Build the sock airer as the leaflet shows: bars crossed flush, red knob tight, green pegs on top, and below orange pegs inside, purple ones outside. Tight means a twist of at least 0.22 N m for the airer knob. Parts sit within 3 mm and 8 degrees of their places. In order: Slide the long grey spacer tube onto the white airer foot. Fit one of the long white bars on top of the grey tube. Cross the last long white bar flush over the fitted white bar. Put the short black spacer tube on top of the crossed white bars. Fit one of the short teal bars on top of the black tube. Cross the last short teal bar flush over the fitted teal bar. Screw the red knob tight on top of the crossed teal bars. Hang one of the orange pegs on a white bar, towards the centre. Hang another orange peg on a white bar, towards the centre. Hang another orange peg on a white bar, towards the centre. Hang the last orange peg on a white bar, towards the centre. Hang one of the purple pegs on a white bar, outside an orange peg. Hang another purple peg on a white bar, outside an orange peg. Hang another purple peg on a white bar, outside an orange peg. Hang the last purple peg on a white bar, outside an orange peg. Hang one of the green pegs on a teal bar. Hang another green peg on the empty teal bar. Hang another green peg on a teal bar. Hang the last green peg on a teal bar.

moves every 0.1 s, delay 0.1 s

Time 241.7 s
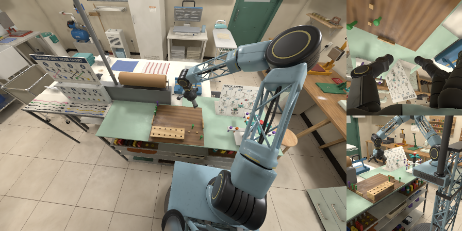C554 R534678414530594516455499589052t500461676i530624657m500537678r470624657e591548346

R438508521501465500500e479519523
R437511523501465501500e480522523
R438513524501466501500e480526523
R442516526501468501500e479530524
R443521528501471501500e478534525
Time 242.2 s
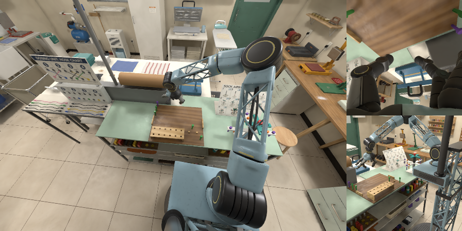C554 R502684427515594530412499547052t500461676i530624657m500537678r470624657e580561359

R446525530501473501500e477537526
R449529531501475501500e476541525
R451532533501476501500e475543523
R453534533501478501500e473545521
R457532531502480501500e474543518
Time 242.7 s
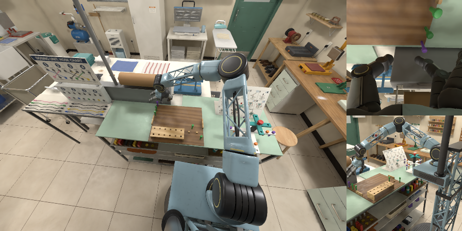C554 R475699443501595532400499505052t500461676i530624657m500537678r470624657e566582372

R462528528502482501500e477542515
R471521522502486501500e482532510
R481515515501491501500
R490507508501495501500
hold
